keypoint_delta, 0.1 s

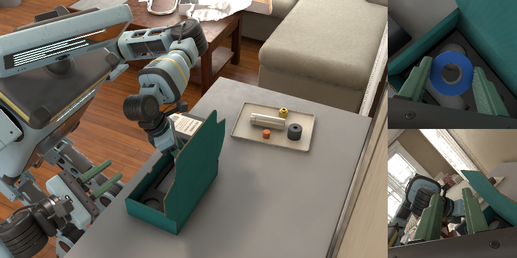R -187 639 613, 70 -9 70, 65 48 -59, 26. L -48 835 868, 48 87 8, 16 1 -99, 51. Base. Camera 949, -1 65 76, 100 2 0

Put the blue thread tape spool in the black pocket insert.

R500500500 L522517498499500505500500496 B500500500
